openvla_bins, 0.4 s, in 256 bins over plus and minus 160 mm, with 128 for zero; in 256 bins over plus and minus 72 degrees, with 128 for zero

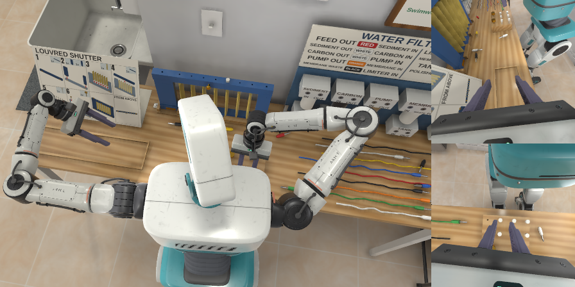R 110 105 1285, -7 66 75, -97 -22 10, 34. L -406 -37 1332, 66 41 64, -15 90 -42, 70. Base. Camera 2106, 0 -42 -91

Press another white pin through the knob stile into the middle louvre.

130 143 136 126 125 122 68 128 128 128 128 128 128 139 128 128 128
